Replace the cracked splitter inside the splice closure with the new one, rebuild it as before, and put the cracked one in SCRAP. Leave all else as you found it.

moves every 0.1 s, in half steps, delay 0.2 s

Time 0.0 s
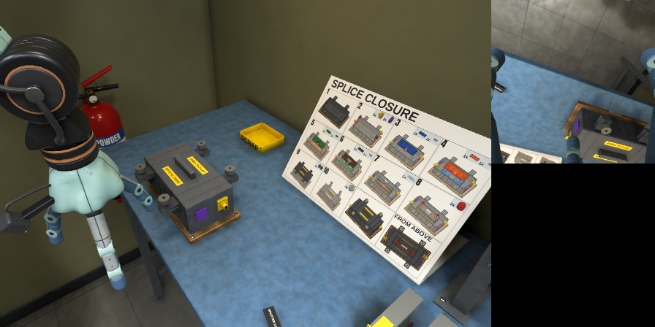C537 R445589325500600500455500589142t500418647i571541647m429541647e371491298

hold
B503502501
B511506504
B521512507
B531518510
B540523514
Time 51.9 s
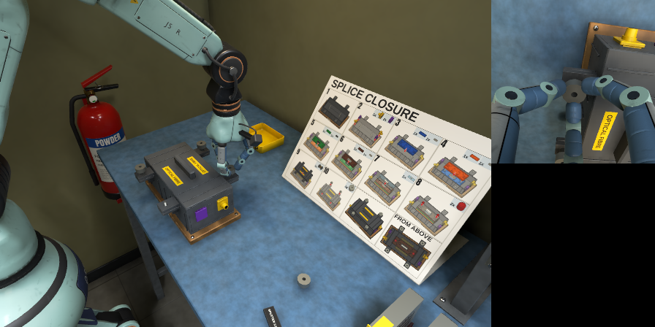C537 R487613399500600500403500478019t500483646i517509647m486509646e422500369

R499496497500508500500t500502499i496497498m504499499
R499496497500548500500t500499500i501500500m499500500
R499498497500590500500t500497500i503502500m497502500
R501498498499608502500t500497500i503502500
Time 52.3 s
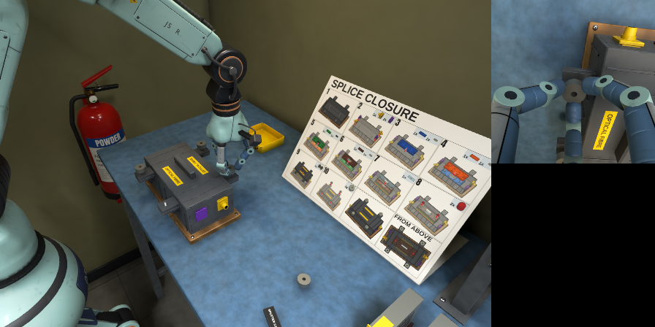C537 R487613399500600500401500484021t500482646i517509647m485509647e422500369

R501500498499610502500
R500500500498608499500i501501500m498501500
R500500500498612499500t500499500
R500500500499612502500
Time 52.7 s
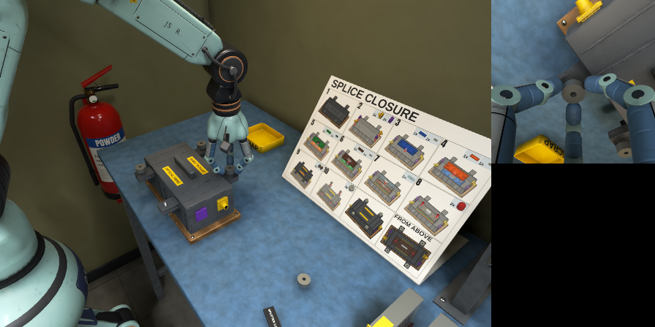C537 R487612399500600500420500560028t500479647i520511647m482511647e422500369

R500500500499612502500t500499500m499500500
R500500500500612500500m499500500
R500500500500610500500
R500500500500610500500
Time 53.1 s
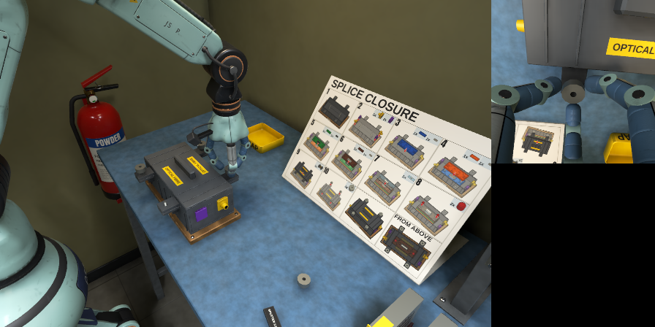C537 R487612399500600500481500598029t500478647i520511647m481511647e422500369

R500500500500612500500
R500500500499610502500
R500500500499612502500
R500500500500610500500
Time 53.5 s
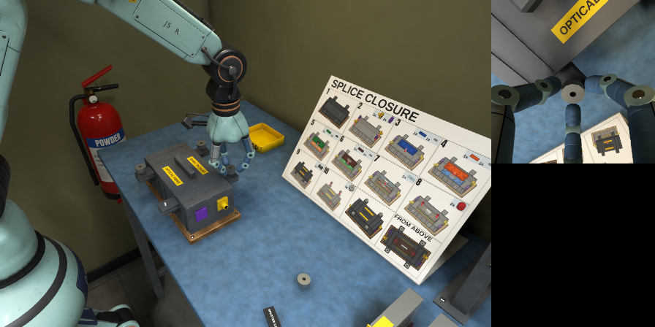C537 R487612399500600500560500580030t500477647i520511647m480511647e422500369

R500500500500610500500
R500500500500610500500
R500500500497610501500
R500500500499610502500
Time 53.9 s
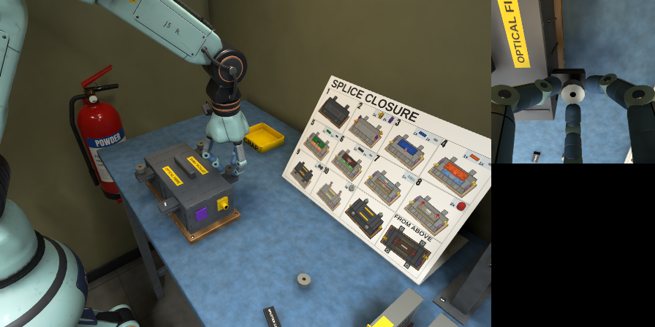C537 R487612399500600500600500498030t500477647i520511647m480511647e422500369

R500500500500608500500
R500500500498610499500
R500500500498612499500
R500500500500610500500
